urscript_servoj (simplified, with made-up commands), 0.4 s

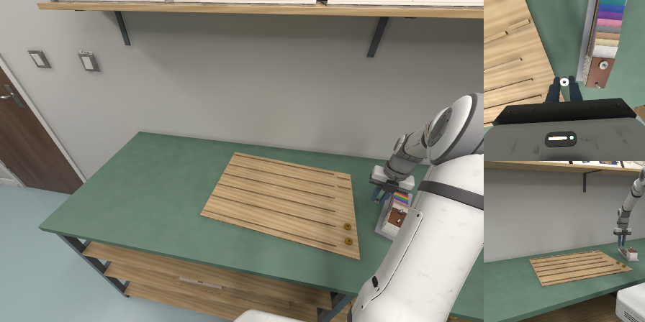R joints 23 32 98 1 50 -5, 568 -215 117, 1 1 -100, -31 -95 -1, 17. Torso joints 507. Base. Camera 7 166 698, 75 15 -65, 19 -98 0
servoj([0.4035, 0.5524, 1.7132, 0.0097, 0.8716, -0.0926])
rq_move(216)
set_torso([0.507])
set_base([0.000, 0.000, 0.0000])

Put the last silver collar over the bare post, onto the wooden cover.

servoj([0.5389, 0.5267, 1.7815, -0.0016, 0.8313, -0.0665])
rq_move(237)
set_base([0.000, 0.000, 0.0001])
